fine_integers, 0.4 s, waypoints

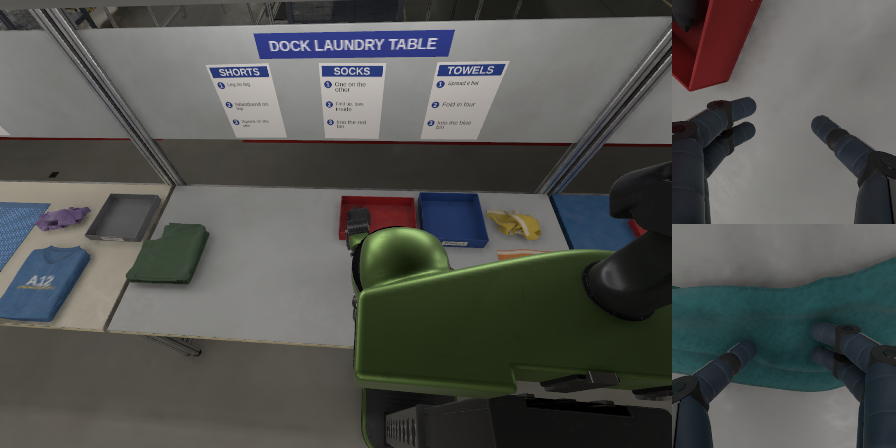R 357 80 21, 0 0 -100, 99 -17 0, 45, tips 0 -32 145, 12 30 146, -12 31 146. L 498 307 95, 35 20 -91, -79 -46 -41, 47, tips 0 32 146, 12 -31 147, -12 -32 146. Base. Camera -112 280 1248, 55 9 -83, 8 -100 -5
35727,8049,2055,24005,20246,20,4544,0,-3204,14521,1151,3035,14623,-1152,3064,14647,49823,30749,9475,-23957,13756,-2985,4663,0,3221,14586,1152,-3133,14698,-1152,-3171,14646,0,0,0

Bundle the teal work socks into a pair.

35708,8019,1696,24006,20239,14,4085,0,-2808,14572,1151,2730,14657,-1151,2744,14657,49829,30754,9470,-23960,13758,-2987,4701,0,3247,14590,1151,-3168,14704,-1152,-3202,14718,1,-5,-1
